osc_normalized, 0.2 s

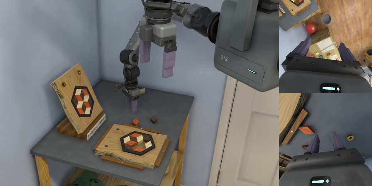R 235 -523 914, 0 0 -100, 5 -100 0, 44. L 530 72 1472, 0 0 -100, 0 100 0, 94. Base. Camera 1003 701 1839, -48 -72 -50, -84 55 2

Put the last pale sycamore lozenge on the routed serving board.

[-0.252, -0.237, -0.001, 0.013, -0.002, -0.041, 0.07, 0.000, 0.000, 0.000, 0.000, 0.000, 0.000, -1.00, 0.000, 0.000, 0.000]
